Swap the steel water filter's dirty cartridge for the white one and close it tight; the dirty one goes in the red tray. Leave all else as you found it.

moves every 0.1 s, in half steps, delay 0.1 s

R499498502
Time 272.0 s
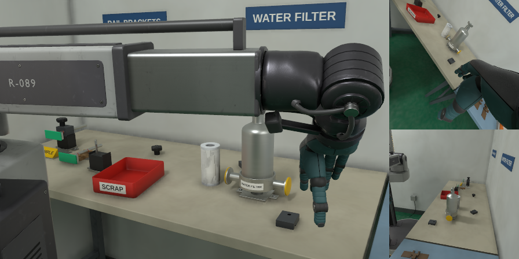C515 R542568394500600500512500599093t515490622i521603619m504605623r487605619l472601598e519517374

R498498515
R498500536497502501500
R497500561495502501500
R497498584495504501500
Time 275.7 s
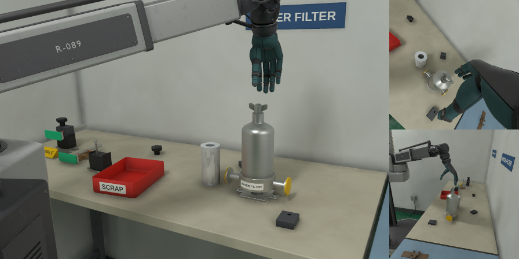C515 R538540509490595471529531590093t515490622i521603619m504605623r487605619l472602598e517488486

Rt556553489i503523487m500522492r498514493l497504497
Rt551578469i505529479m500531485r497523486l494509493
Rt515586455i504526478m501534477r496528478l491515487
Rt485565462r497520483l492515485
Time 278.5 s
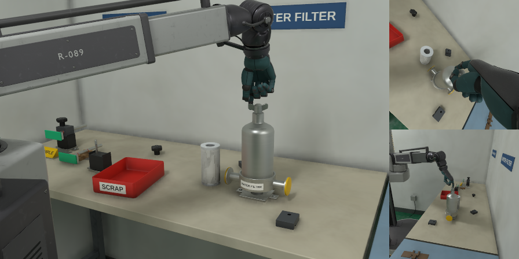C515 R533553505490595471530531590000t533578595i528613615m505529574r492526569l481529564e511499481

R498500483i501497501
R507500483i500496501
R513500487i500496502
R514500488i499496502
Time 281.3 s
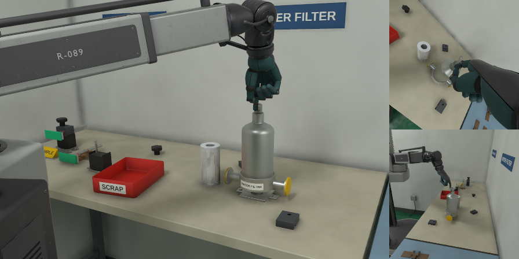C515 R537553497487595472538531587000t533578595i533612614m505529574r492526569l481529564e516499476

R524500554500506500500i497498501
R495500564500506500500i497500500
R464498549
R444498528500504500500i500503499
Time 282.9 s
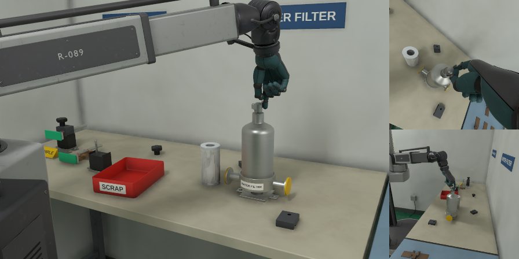C515 R538552509483595474550531581000t533578595i527607617m505529574r492526569l481529564e513498486

R443500487500504500500i502504498
R458500461500504500500
R485498447500504500500i502500500
R513498447500504500500i502498501
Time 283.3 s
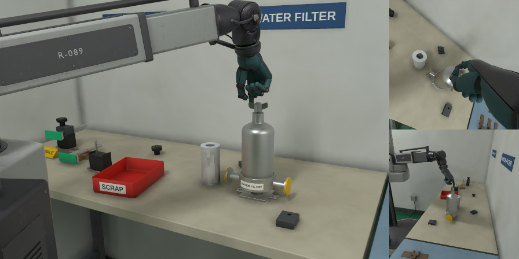C515 R528552506483595474552531579000t533578595i528614614m505529574r492526569l481529564e504499482

R541500466
R556500491497504501500i499496502
R551500523497506501500i497495502
R536500549500506500500i497498501
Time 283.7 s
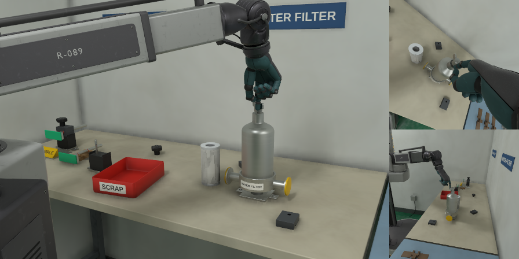C515 R536552499482595474555531578000t533578595i532609616m505529574r492526569l481529564e513498478

R507500560501506498500i497500500
R475500557i498503499
R449500535500504500500
R439500508500504500500i501503499
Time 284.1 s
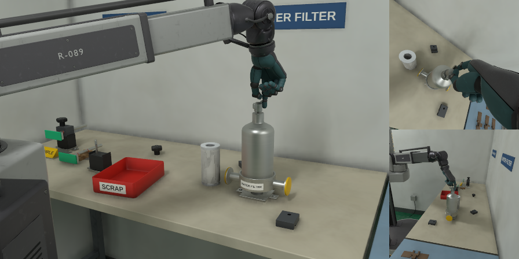C515 R537552509481595475557531576000t533578595i527606617m505529574r492526569l481529564e512498485

R446500477i502502499
R465500456i502501500
R501500452i502500500
R527500458i501499500
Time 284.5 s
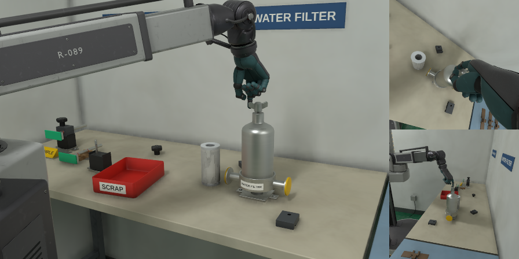C515 R527552504481595476559530575000t533578595i528611615m505529574r492526569l481529564e502499479

R538500476
R534500494
R526500504
R518498508
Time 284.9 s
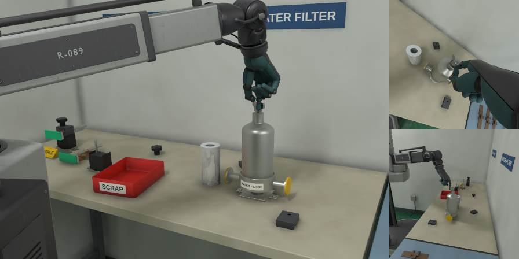C515 R534552499481595476558531575000t533578595i529610615m505529574r492526569l481529564e509498477

R509490505
R502478501
R498464499
R497456501
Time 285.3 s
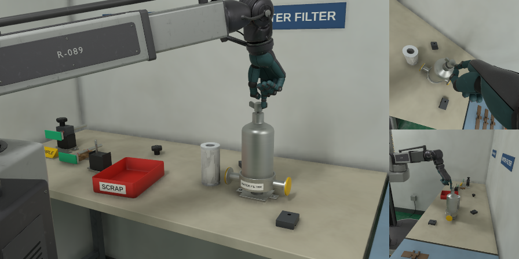C515 R536550499481595476558531575000t533578595i529610615m505529574r492526569l481529564e510496477

R498470503
hold
hold
R499500502
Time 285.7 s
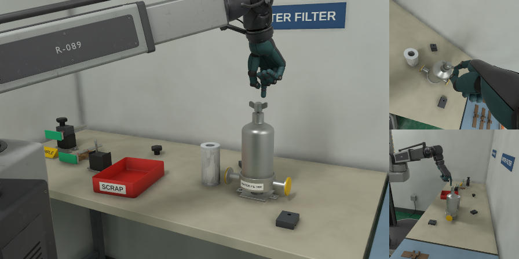C515 R536544499481595476559531575000t533578595i529610615m505529574r492526569l481529564e510491477

hold
Rt499493507i499499501m500501505r500500501
Rt496470523i496497502m500508523r499500513l500500505
Rt491442529i494495503m499536544r496524544l498510526
Rt486432521i494495503m499566542r494557551l493538540
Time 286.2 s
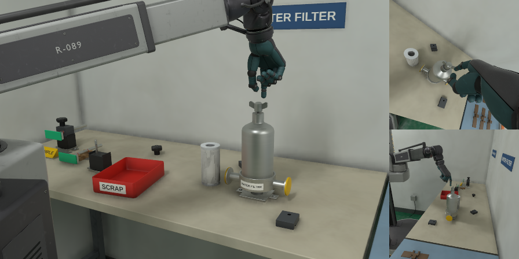C515 R536543499481595476559531575007t530551617i525607617m505539599r491528587l482530573e510491477

Rt486442506m499558525r496576532l488561530
Rt490464498i498498501m499541506r499550510l493558509
Rm500519499r501527497l498537494
Rt498493498r501510498l501516494
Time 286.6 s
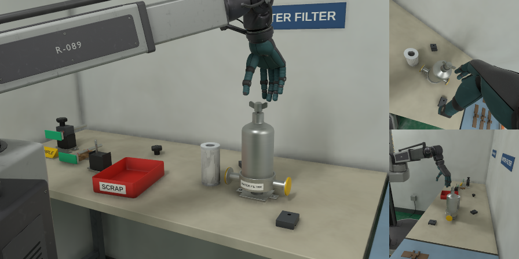C515 R536543499481595476559531575092t516494623i522604619m504599624r487597622l471590603e510491477

R499500506501502498500t500499499i500498501m500501499r500504498l501503499
R503502523507502492500t500504499i500496501m500495499r500496499l501497502
R505504542514500488500t500508500i500493502m500491500r500491499l501494503
R507508562522500483500t500510500i500491502m500490500r500490500l501493503
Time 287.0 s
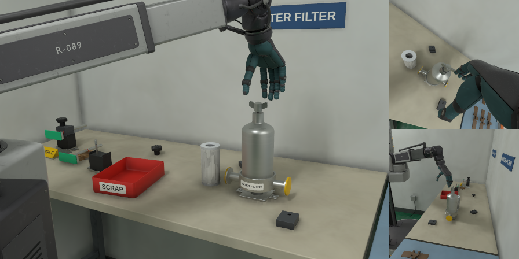C515 R536544504486597481560524576089t515495622i521599620m504599623r488599620l472595602e508492478

R508510570527502479500t500511500m500489500r500490500l501492503
R506508564526502480500t500511500i500494502m500489500r500490500l500491503
R506506550520502486500t500510500i500493502m500495500r500496500l500498501
R503504527510502492500t500505500i500491501m500495500r500496500l500499500
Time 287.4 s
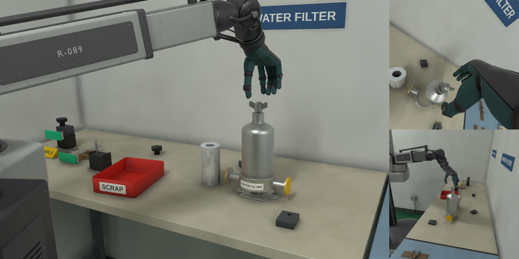C515 R538546517497600497563504578067t515507622i521592622m504587623r488588619l472587605e504497481

Rt499500500r500496500l500499500
R498500503t500499500
Rt500501500r500498500l500501500
Rt500501500i500498500m500499500l500501500
Rt500509499i500494500m500497499l500499501
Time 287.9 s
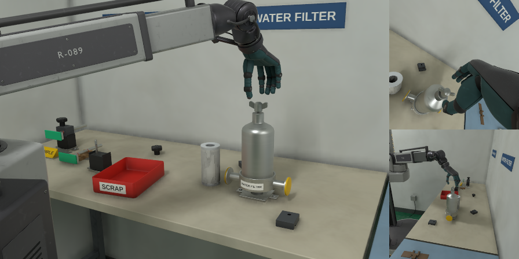C515 R539546519500600499563501577058t515510622i521583623m504584623r488584620l472587605e503499482

Rt500502500i499500500m500499500l500501500
Ri500502500m500501500l500498501
Rt500497500
Rm500501500
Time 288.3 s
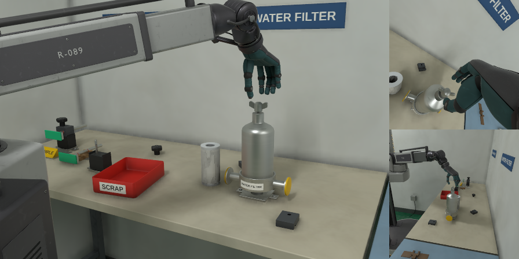C515 R539546519500600499563500577054t515513622i521582623m504583623r488584620l472586605e503499482

hold
hold
R501502503500488500500t500503500i500497500m500497500r500497500l500497501
R501506503500480500500t500504500i500495500m500495500r500495500l501495501
R502520501500484500500i500495500r500495500
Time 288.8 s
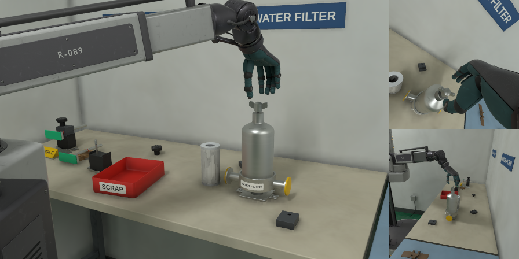C515 R539546519500600499561500580055t515513622i521582623m504583623r488583620l472584606e504499482

R502534501500490500500t500503500i500495500m500495500r500495500l500496501
R501538503500494500500i500495500m500495500r500495500
R499534502t500502500i500495500m500495500r500495500l500497501
R499520502t500502500i500495500m500495500r500495500l500495501
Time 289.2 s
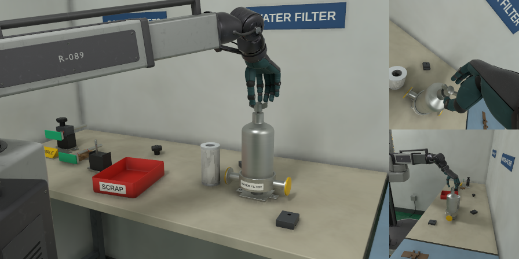C515 R539553519500600500553500585043t515517622i521575623m504575623r488576620l472578607e506505481

Rt500503500i500495500m500495500r500495500
Rt500504500i500495500m500495500r500495500l500495500
R498500503t500505500i500495500m500495500r500495500l500496500
Rt499505500i500495500m500495500r500494500l500496500
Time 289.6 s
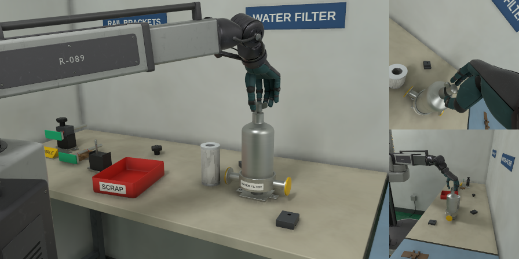C515 R539555519500600500553500585033t516520622i521569623m504569623r488569620l472572608e506506481

Rt499505500i500495500m500495500r500495500l500494500
Rt500505500i500494499m500495500r500495500l500494500
Rt500505500i500494499m500495500r500495500l500495500
Rt500505500m500495500r500495500l501495500
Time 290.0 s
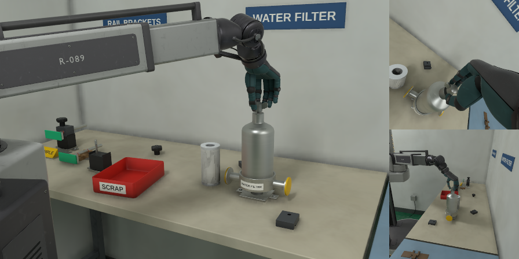C515 R539555519500600500553500585021t515526622i521562623m504563623r488563620l472565608e506506481

Rt500505500m500495500r500495500l501495500
Rt500502500i500498500m499500500l500495500
Rt500505498m500499499r500496500l500495500
Rt501511496i499495499m500497498
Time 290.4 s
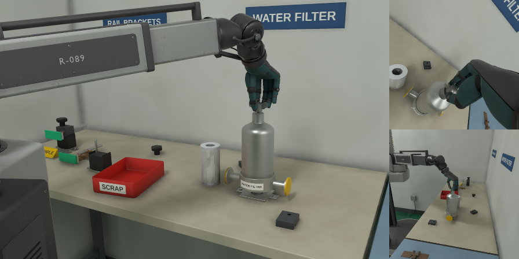C515 R539555519500600500553500585016t515529622i521560622m504560623r488557620l473560608e506506481

Rt501513495i499494498m500495498
Rt500510497i500495499m500496499r500498499
Ri500494498m500495498r500497499l500499500
hold
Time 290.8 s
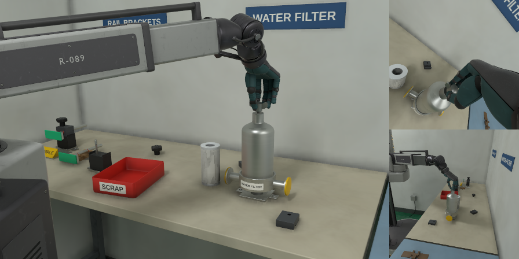C515 R539555519500600500553500585014t516531621i521559622m504560623r488556620l472557607e506506481

R501494503r500498499
R499486502
R500480500
R498478496
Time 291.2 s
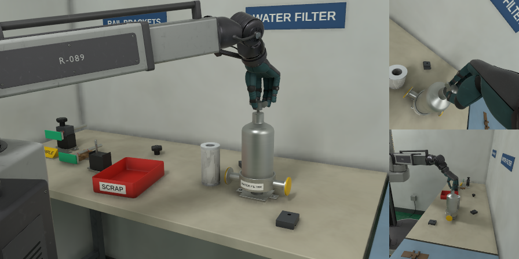C515 R539553519500600500553500585014t516530622i521559622m503559622r487555619l472556607e506504481

R492490482500502500500
R485510463500506500500
R479534448500518500500t499511497m501496499r500499500
R479550441500530500500t499513496i500494499
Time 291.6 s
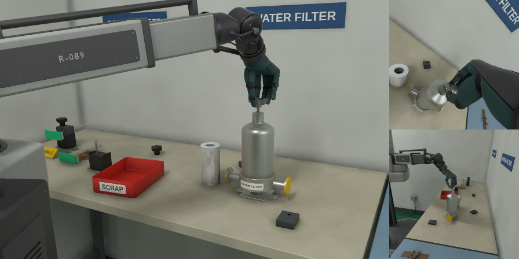C515 R537553513500600500556500583014t516530622i521559622m503559622r487555619l472556607e501506474

R477560440500534500500t499514495i500493498m501495498
R478564443500536500500t499515495i499492498r501497499
R480568447498536499500i499492498
R481570449498536499500m500494498
